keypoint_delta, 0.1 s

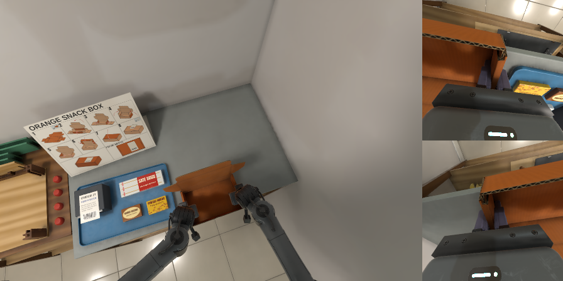R 120 949 122, -4 98 17, -95 1 -31, 13. L -104 954 51, -4 99 16, -95 1 -31, 13. Base. Head 12 68. Camera 976, 0 93 38, 100 0 0

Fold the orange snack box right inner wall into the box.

R500504499484500496508500504 L500506497509499505485500497 B500500500 E499500
